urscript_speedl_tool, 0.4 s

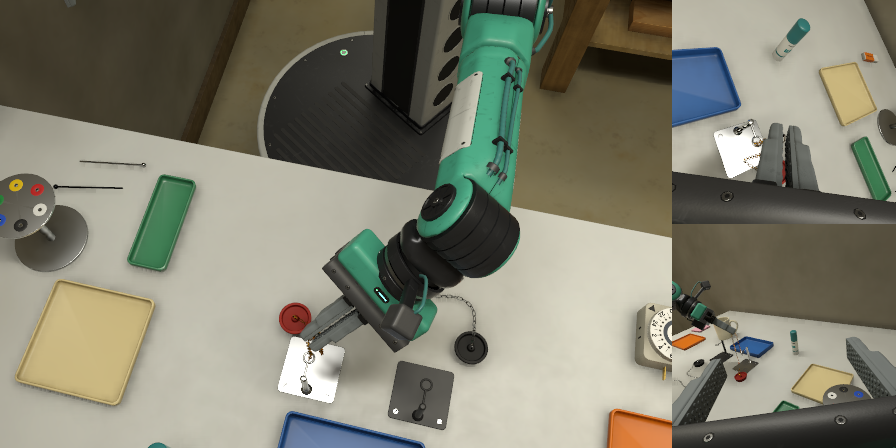R -364 563 520, 36 7 -93, -93 -5 -36, 110. L -33 702 192, -69 67 -29, -64 -37 67, 4. Camera 1652, -2 91 42, 100 2 0

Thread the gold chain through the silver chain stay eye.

speedl(in_tool([0.000, 0.000, 0.000, 0.00, 0.00, 0.00]), a=5) # right
rq_move(0) # right
speedl(in_tool([-0.011, -0.007, 0.013, 0.00, 0.00, 0.00]), a=5) # left
rq_move(240) # left
